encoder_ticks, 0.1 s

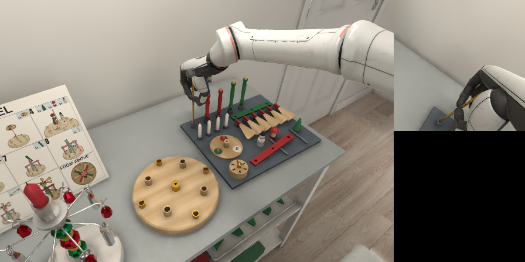R joints -2 21 86 -12 37 -6, 777 44 137, 5 0 -100, 100 0 5, 0, tips 24 54 154, 27 76 156, 9 62 95, -13 58 84, -30 57 76. Torso joints 395. Base. Camera 188 417 644, 61 -40 -68, -55 -84 1
2024,2292,3030,1913,2472,1979,0,24,54,154,27,76,156,9,62,95,-13,58,84,-30,57,76,395,0,0,2048

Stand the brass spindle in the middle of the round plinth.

2024,2287,3015,1907,2496,1972,0,25,57,152,27,73,155,9,62,91,-15,58,81,-30,58,74,395,0,0,2048
